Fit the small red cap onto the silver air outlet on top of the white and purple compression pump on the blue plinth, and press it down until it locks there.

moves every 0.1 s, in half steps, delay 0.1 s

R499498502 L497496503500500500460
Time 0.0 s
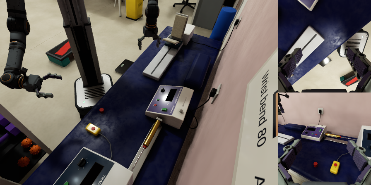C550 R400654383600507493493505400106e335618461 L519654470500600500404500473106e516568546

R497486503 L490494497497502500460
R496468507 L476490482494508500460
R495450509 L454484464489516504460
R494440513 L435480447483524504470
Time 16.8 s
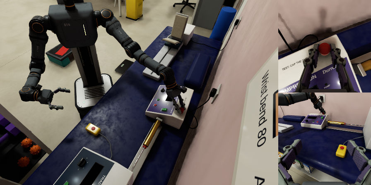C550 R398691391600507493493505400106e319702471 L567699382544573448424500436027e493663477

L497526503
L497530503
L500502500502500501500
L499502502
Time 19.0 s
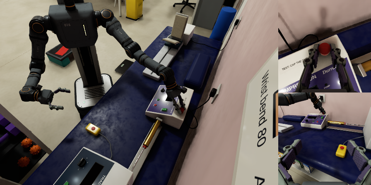C550 R398692390599507493493505400106e319702472 L567699382544574449424500435027e493663477

hold
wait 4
L497496503500500500500
hold
hold
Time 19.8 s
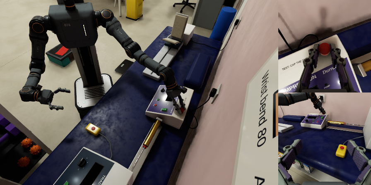C550 R398692391599507493493505400106e319702472 L567699382544574449424500435027e493663476

hold
hold
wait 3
L497498503500500500521
hold
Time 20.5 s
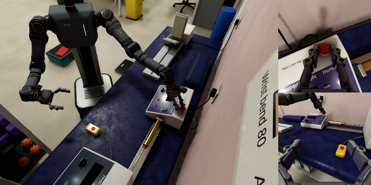C550 R398692390600507493493505400106e319702472 L567699382544574449424500435027e493663476

hold
hold
hold
hold
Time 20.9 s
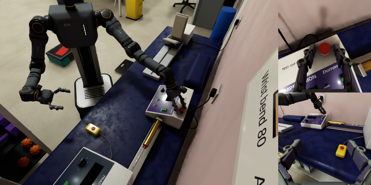C550 R398692391600507493493505400106e319702472 L567699382544574449424500435048e493662476

L497492503
L497476503
L496454505499500502500
L494432508
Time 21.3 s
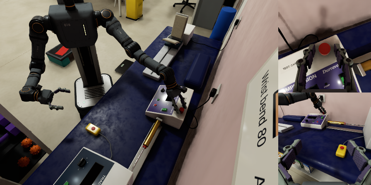C550 R398692390600507493493505400106e319702472 L567696382544574449424500435048e493662476

L491422511
L491428511
L492442509
L495466506
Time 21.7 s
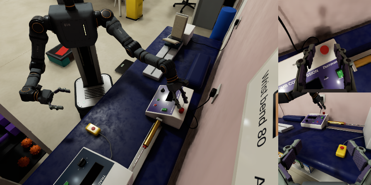C550 R398692391600507493493505400106e319702472 L565684384543574449424500435048e494661477

hold
hold
hold
hold
hold
